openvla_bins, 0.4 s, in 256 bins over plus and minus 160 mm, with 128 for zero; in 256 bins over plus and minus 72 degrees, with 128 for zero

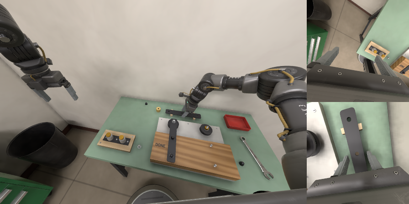R 219 78 743, -25 65 72, 20 -69 70, 54. L -416 -18 461, 0 71 70, 100 -5 5, 110. Base. Camera 1454, 0 -71 -70

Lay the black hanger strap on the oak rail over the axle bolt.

128 128 128 128 128 128 70 128 128 128 128 128 128 255 128 128 128
